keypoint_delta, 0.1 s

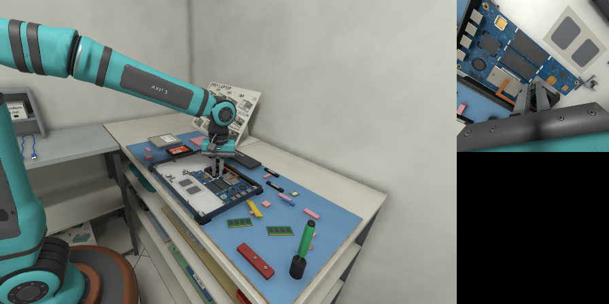R -19 388 636, 0 100 0, -100 0 -2, 13. Camera 431, 2 43 90, 100 -5 0

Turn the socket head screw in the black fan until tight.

R500500501499500506501500491
